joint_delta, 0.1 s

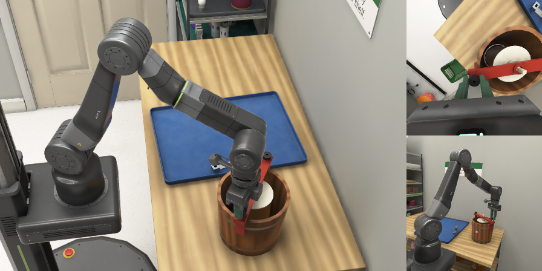R joints 24 34 80 0 66 -168, 498 -266 1042, 0 0 -100, 59 81 0, 25. Torso joints 492. Base. Camera 255 -1119 2204, 11 69 -71, 99 -15 1

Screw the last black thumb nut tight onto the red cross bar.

R500504507500489500475 B500500500
